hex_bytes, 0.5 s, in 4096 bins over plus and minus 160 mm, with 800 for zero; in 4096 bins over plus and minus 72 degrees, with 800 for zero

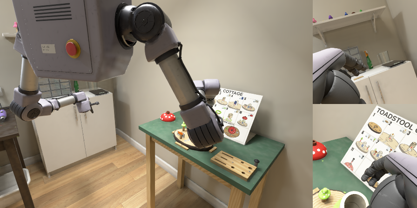R 241 356 882, -24 96 15, 46 -2 89, 69, tips 14 4 124, 24 88 125, 5 89 126, -11 40 66, -27 38 59. L -500 420 1182, -6 70 71, 49 64 -59, 96, tips 15 12 123, 26 -105 124, 5 -106 125, -16 -106 122, -40 -102 103. Base. Camera 528, 0 33 95, 100 -1 0

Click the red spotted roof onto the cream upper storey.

8077FD7E080080080045A800800800800800800800800800800800800800800800800800800800800800000800800800800800800800800800800800800800800800801834800
